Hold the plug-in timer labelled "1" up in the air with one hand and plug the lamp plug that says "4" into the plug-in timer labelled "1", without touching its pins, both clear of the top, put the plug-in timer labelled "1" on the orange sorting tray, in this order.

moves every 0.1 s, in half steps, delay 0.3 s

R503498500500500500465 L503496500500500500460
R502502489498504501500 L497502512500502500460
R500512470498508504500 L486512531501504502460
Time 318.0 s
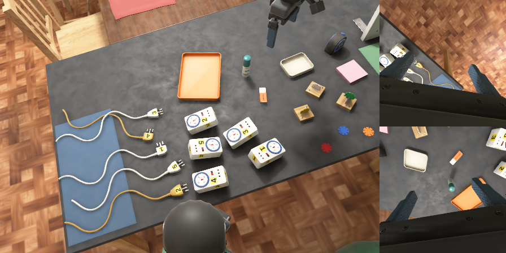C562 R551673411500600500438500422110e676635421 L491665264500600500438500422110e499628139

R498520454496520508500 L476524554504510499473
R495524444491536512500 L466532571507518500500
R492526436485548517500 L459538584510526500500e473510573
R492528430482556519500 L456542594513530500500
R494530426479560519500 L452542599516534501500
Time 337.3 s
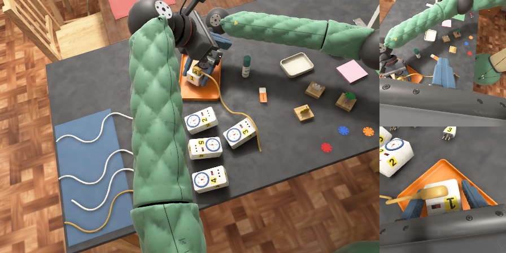C562 R482727413456566440420500559073e624681397 L510641375568566530536505407000e495620233

R517472519
R527456532
R533446540
R538430547 L503496498
R540418550
R533414540
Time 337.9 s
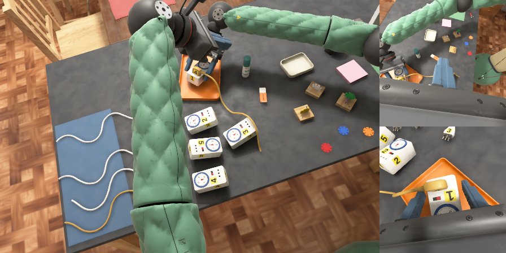C562 R485722417456567440420500559073e627679399 L510641375569566530536505407000e495620233

R526416531
R519428521
R514444515
R508468507
hold
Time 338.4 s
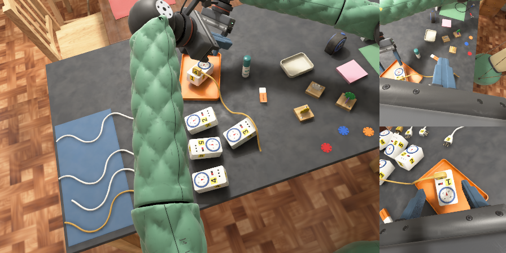C562 R494703429456566440420500559073e633669405 L510641375568566530536505407000e495620233

R502496496
hold
hold
hold
hold
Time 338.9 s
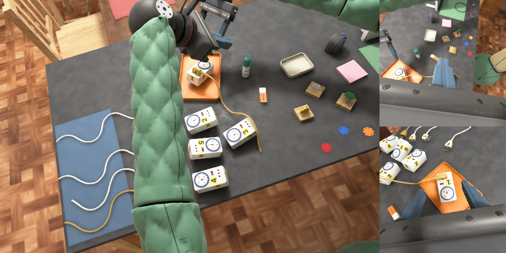C562 R495696431456566440420500559073e634666406 L510641375568566530536505407000e495620233

hold
hold
hold
hold
hold
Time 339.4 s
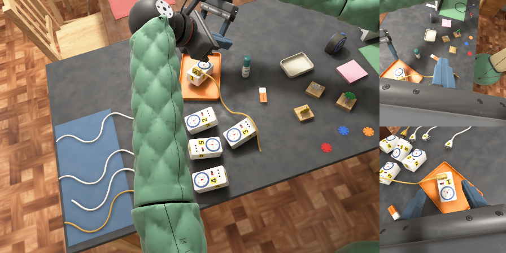C562 R495696431456566440420500559073e634666406 L510641375568566530536505407000e495620233

hold
hold
hold
hold
hold
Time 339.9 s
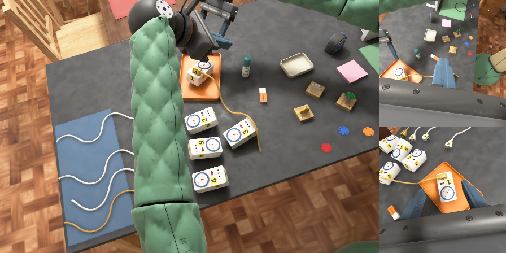C562 R495696431456566440420500559073e634666406 L510641375568566530536505407000e495620233

done
